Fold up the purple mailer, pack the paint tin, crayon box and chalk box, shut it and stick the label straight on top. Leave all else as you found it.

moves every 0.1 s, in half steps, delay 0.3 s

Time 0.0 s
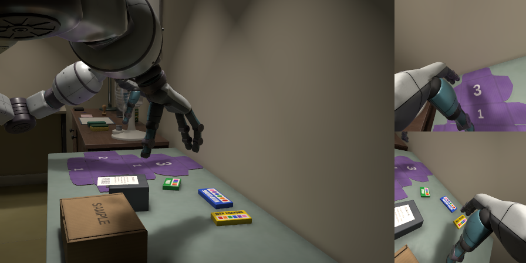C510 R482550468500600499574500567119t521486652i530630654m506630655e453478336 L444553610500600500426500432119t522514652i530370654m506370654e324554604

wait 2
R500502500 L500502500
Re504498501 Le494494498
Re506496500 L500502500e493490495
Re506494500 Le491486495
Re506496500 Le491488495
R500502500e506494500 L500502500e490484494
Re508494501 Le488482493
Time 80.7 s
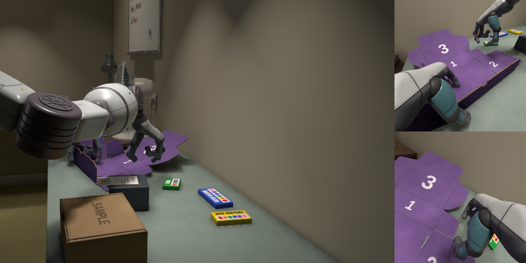C510 R454588571480598505586516548036t523519640i523596641m508555593e419535442 L389596604503591459404491473053t522491653i523390654m508446591e251569635

R517524507497526501500
R513518505497518501500
R507510503498510499500
hold
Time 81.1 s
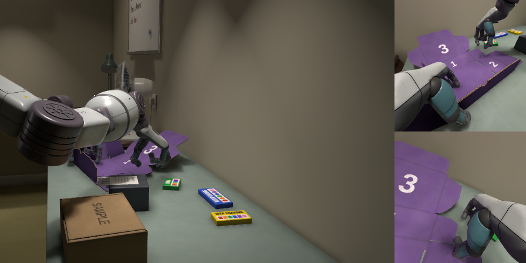C510 R457593572479597509595518526036t523519640i523596641m508555593e419539447 L389596604503591459404491473053t522491653i523391654m508446591e251569635

R501502503500500500500
hold
hold
R504504501
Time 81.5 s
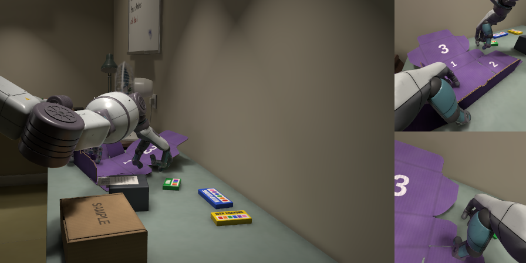C510 R458594573479597510596518522036t523519640i523596641m508555593e418540448 L389596604503591459404491473053t522491653i523390654m508446591e251569635

hold
R504506501
R505508504
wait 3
R486512503
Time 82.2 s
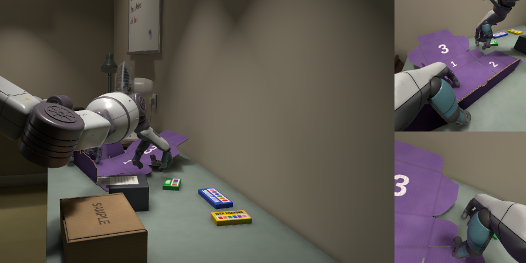C510 R458594573479597510596518522036t523519640i523596641m508555593e418540448 L389596604503591459404491473053t522491653i523390654m508446591e251569635

R467520507501500498500
R455518510e496510499
R451508511502500501500e497504497
R455484506509494504500
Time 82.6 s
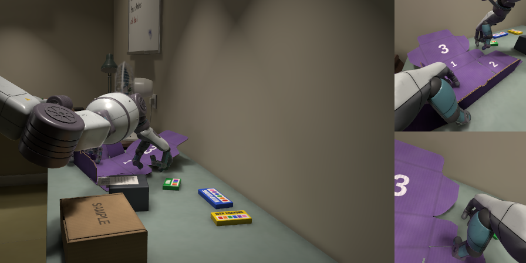C510 R456595573479597510596518522036t523519640i523596641m508555593e418542448 L389596604503591459404491473053t522491653i523391654m508446591e251569635

R454466502517488507500
R451456505521480508500i501492500 L496530494
R447460514520472510500i501490500
R455474534518466509500i502488500
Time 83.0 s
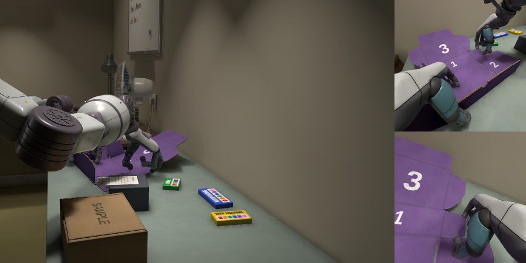C510 R447594574479597514596517524039t523519640i522604642m508555593e417541443 L389596604503591459404491473052t522491653i523393654m508446591e251569635

R461494556515464510500i502485499
R473524565509462510500i502486499
R489534562506464507500
R496538548503472503500
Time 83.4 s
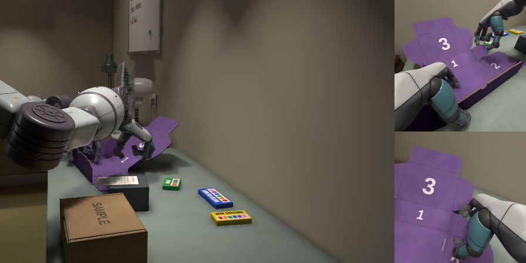C510 R438584578472593522588516545037t523519640i523599641m508555593e416540440 L389595604503591459404491473052t522492653i522394654m508446591e250569635

R500536532501480503500i500500501e504508529
R502524518501488503500i500502501
Ri499504501
R504504501500500500500i499505500 L498528495
